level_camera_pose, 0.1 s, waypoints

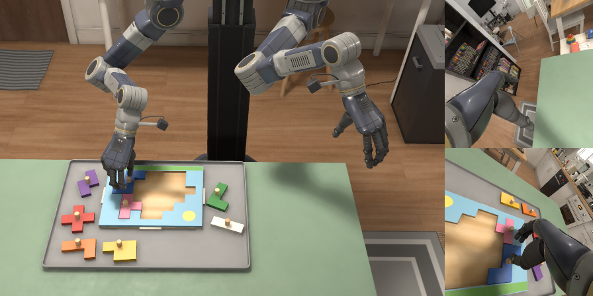R -247 1123 976, 0 100 0, -35 0 -94, 34, tips 15 22 124, 24 71 125, 6 71 125, -10 41 63, -22 40 58. L 334 871 866, 0 100 0, -58 0 82, 96, tips 15 12 123, 21 -106 124, 4 -106 125, -13 -107 122, -28 -104 102. Base. Camera 1990, 2 71 70, 100 -3 0
R438781494500600500465500406034t500500500i500500500m500500500r500500500l500500500 L583718467500600500442500582096t500500500i500500500m500500500r500500500l500500500 B500500500

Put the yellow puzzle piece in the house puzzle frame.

R438781476500600500503500400034r500500502l500500501 L583718467499600500443500582096
